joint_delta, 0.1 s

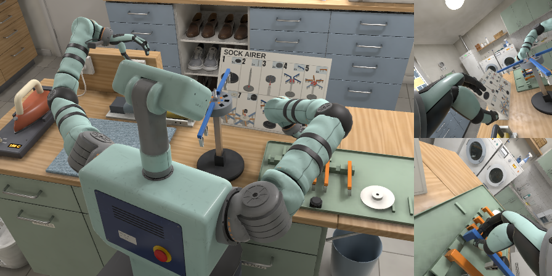R joints 102 37 -108 80 117 -107 173, 555 -183 962, 0 0 -100, 24 -97 0, 6, tips 13 30 104, 20 50 104, 5 49 105. L joints 57 75 -13 56 163 -110 -5, 516 427 1215, 4 -54 -84, -64 64 -43, 48, tips 13 -9 104, 18 -70 105, 3 -70 105. Torso joints 283. Base. Camera -454 -434 1879, 65 41 -64, 48 -87 -7

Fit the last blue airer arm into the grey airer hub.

R553526505524548467490494t502523490i498489495m499486493 L499500500500500500500501t500500500i500500500m500500500 B500500500
